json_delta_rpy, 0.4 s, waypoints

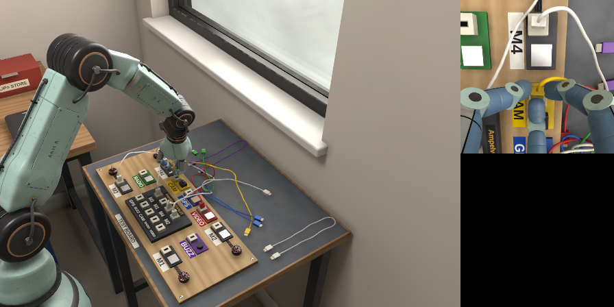R 478 18 57, 8 23 -97, 64 -76 -12, 10, tips 0 -14 146, 11 9 146, -10 5 145. Base. Camera -279 -744 934, 64 46 -61, 58 -81 0

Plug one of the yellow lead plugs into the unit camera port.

{"arm": {"position": {"x": -0.2, "y": 0.6, "z": -7.8}, "rotation": {"roll": 0.0, "pitch": -0.1, "yaw": -0.1}, "grip": 0.00, "thumb": {"thumb_x": 0.0, "thumb_y": 6.5, "thumb_z": -3.2}, "index": {"index_x": -7.0, "index_y": -6.0, "index_z": -4.0}, "middle": {"middle_x": 5.2, "middle_y": -2.8, "middle_z": -3.1}}, "base": {"forward": -0.1, "left": 0.0, "turn_left": 0.0}}
